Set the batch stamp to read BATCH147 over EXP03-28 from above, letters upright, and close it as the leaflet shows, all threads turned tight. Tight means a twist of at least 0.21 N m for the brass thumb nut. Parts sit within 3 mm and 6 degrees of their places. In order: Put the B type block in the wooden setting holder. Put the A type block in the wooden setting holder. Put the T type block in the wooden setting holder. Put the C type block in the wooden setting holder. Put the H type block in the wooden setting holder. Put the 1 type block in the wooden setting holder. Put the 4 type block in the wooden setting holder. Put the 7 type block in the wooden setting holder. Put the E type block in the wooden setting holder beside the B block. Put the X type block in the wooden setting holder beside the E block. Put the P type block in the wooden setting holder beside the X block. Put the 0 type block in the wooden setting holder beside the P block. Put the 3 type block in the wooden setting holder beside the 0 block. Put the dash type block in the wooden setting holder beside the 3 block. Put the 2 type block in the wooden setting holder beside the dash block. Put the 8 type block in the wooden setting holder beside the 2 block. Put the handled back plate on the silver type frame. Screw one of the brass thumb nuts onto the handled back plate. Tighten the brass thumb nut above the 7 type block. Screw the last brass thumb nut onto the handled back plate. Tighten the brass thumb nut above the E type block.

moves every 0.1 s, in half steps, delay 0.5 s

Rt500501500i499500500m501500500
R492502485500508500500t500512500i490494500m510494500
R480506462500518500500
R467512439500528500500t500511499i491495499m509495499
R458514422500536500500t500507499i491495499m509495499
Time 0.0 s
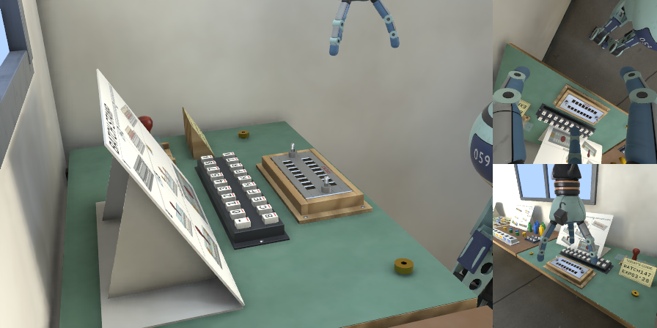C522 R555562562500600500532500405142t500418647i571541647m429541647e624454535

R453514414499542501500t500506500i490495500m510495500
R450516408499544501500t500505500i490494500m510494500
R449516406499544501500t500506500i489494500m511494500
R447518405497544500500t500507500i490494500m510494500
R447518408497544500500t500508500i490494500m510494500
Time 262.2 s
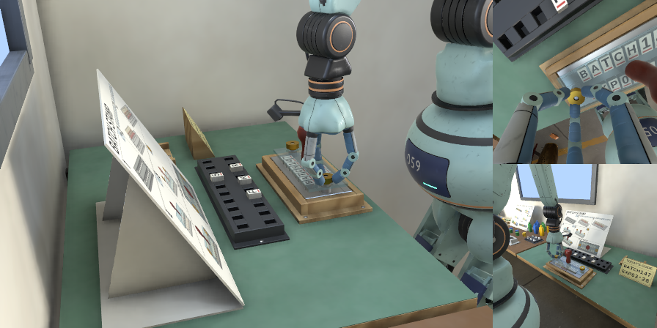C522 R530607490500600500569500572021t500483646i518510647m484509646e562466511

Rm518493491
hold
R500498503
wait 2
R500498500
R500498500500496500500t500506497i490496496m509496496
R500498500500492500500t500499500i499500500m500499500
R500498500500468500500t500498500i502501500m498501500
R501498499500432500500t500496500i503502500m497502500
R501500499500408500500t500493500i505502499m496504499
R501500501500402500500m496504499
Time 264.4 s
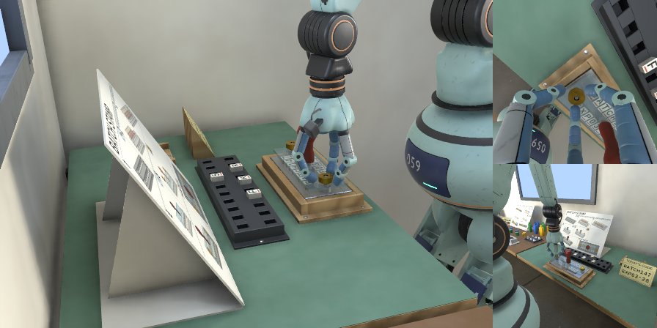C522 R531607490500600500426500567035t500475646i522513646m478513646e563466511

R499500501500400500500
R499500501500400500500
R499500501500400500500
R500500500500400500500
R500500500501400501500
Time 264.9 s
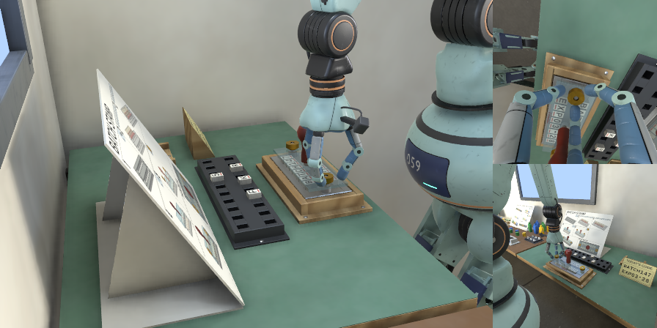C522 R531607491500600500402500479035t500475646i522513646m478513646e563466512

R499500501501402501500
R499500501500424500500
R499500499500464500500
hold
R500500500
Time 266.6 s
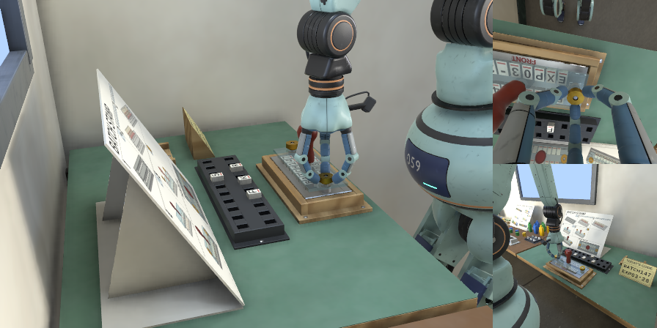C522 R530607491500600500490500401025t500480647i518510647m482511647e563466512

R501498499500602500500t500524485i467484475
R500498500500602500500i467486476m531479475
R500498500500602500500
R501498499500600500500
R501498499500600500500
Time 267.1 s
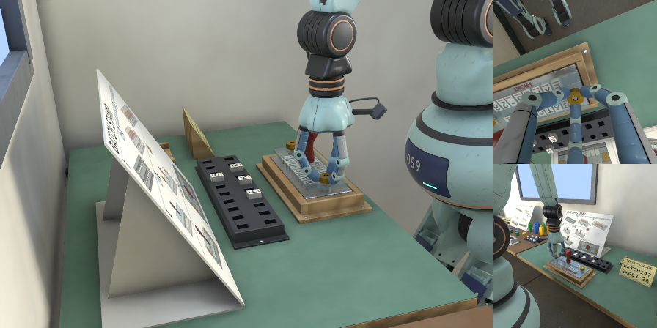C522 R531607491500600500436500423020t500483645i517508646m484511646e563466512

R501498499499600501500
R499498499497602500500i466487476m530478475
R499498499499600499500
R499498499500602500500
R501498499500596500500t500523486i465488475
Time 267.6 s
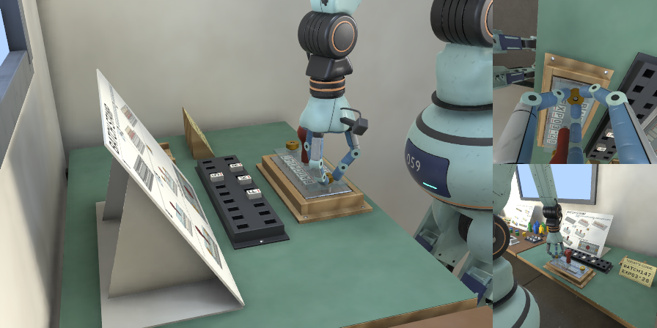C522 R531607491500600500400500510019t500484645i516507646m485511646e563466511

R501498499500560500500
Ri464490475m529476474
hold
Ri463492475m528473475
R500498500500504500500
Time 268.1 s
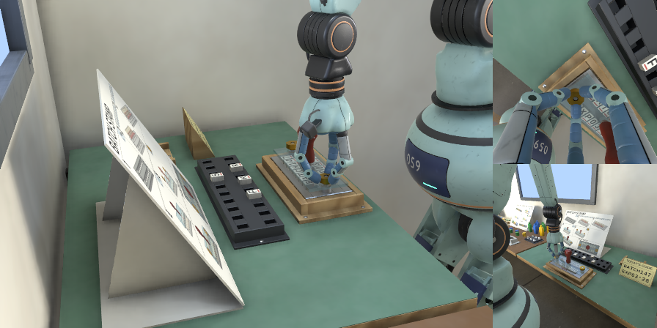C522 R531607490500600500459500591019t500484645i517507646m485512646e562466511

R500498500500522500500
R500498500500538500500i462493475m527473474
R500498500500530500500
hold
Rt501522487i462495475m526472475
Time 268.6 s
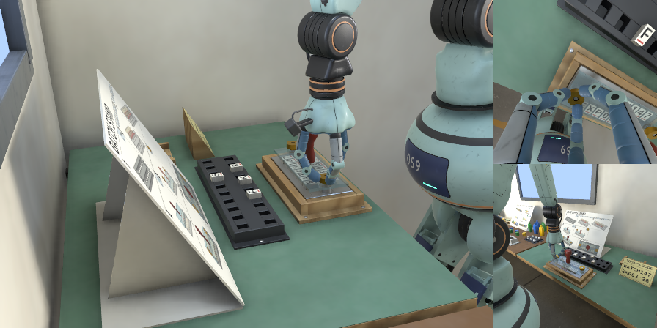C522 R531607490500600500475500597019t500484645i517506646m486513646e562466511

hold
R500498500499504501500
R500498500499522501500t501522487i461496475m526471474
R500498500500540500500
R503498500500530500500
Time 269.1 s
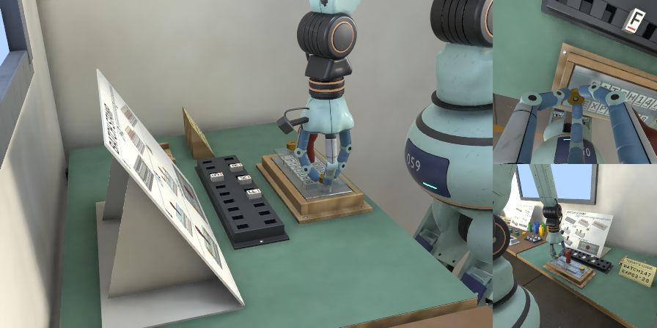C522 R531607490500600501494499600019t500484645i517505645m486513646e562466511

Rt501522487i461497475m525470474
hold
R500498500t501522488i460499475m525469474
Rt501517491i468497481m523476480
R500496500t500506498i490498496m508492496
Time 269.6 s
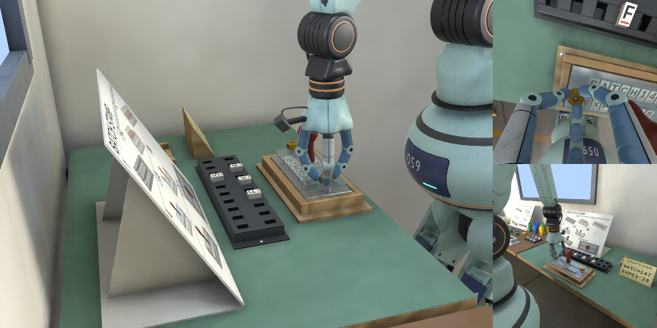C522 R530607490500600500508500600019t500484645i517506646m486513646e562466511

Rt500499500i501500500m499500500
R500496500t500497500i502502500m497501500
Rt500495500i503503500m495502500
Rt500492500i505507500m493501500
Ri505508500m493500500
Rt500495501i503505501m496499501
R501494499t500491501i506506501m492502501
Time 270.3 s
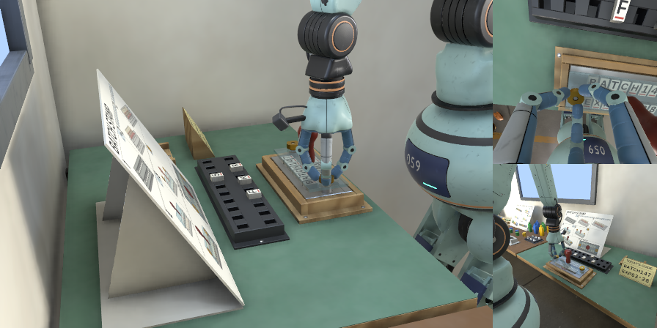C522 R530607490499600500512500599022t500483646i519505646m486514646e563466511

R501476499t500480501i516510501m483508501
R502458496500498500500i515509500m484508500
R505444490499490499500
R505438482500476497500
R506442476501456499500
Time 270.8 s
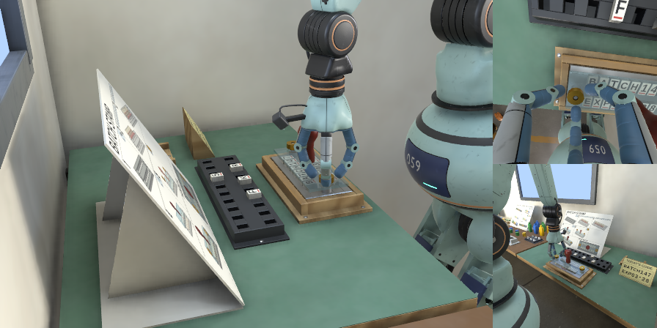C522 R530606490499600500513500599038t500474646i524513646m477515646e563466511

R507448472500440500500
R506450471500436500500
R504450472500436500500
R501448475500434500500
R501448477500436500500
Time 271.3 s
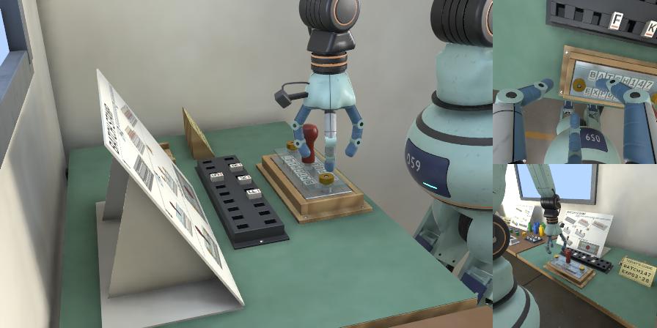C522 R531595488500600500504500600075t500455647i539522647m461523647e572460516

R500446479501436499500
R498448480501438499500
R498460486500452500500
R499472490499466499500
R498484494499482499500
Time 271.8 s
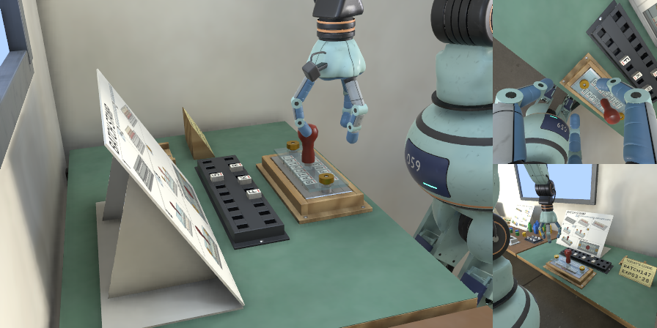C522 R533580480499600500446500584076t500454647i540523647m460523647e581456520

hold
hold
hold
hold
hold
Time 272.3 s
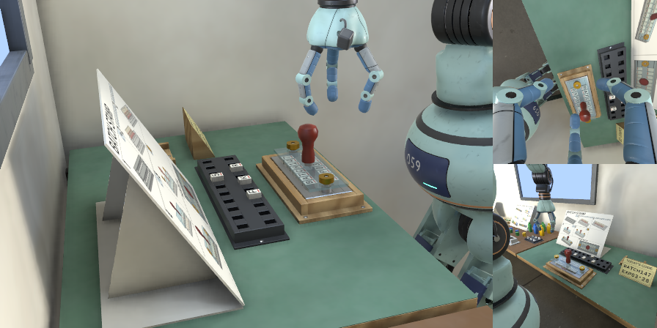C522 R532568476500600500412500548076t500454647i540523647m460523647e586455523

R500502500
hold
hold
hold
hold
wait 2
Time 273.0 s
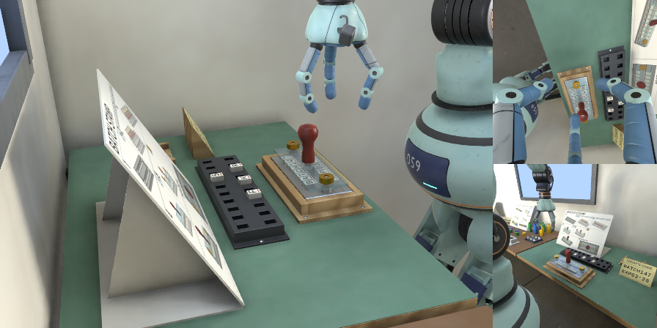C522 R532568476500600500412500547076t500454647i540523647m460523647e585455523

hold
hold
hold
hold
hold
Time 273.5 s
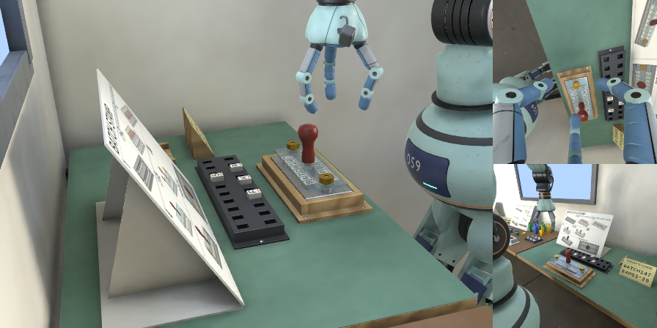C522 R532568476500600500412500547076t500454647i540523647m460523647e585455523

hold
hold
hold
hold
hold
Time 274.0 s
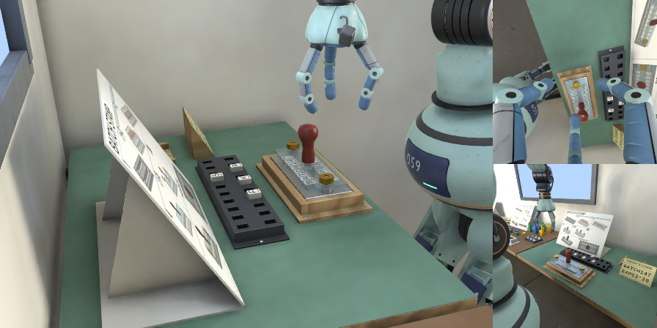C522 R532568476500600500412500547076t500454647i540523647m460523647e585455523

done
